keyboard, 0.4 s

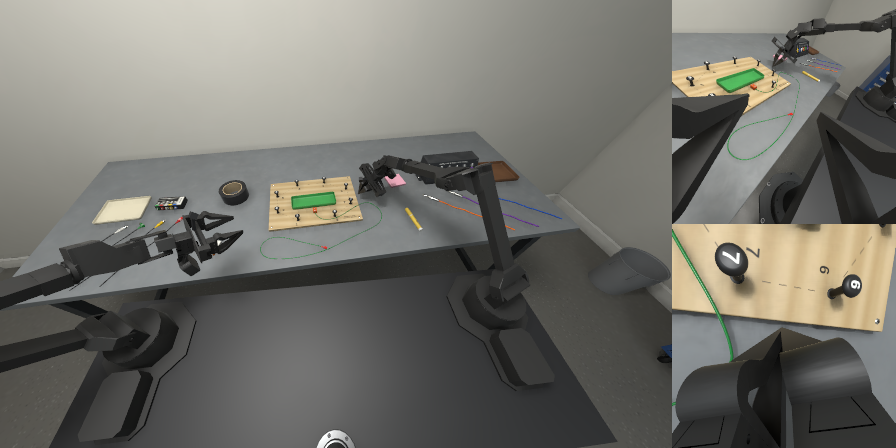R 108 669 738, -43 89 15, -45 -36 82, 0. L -277 472 384, 76 30 58, 62 -7 -78, 66. Camera 1502, 0 77 64, 100 0 0

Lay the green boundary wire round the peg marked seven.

R> d1 f2 s2 k1 e1 z20
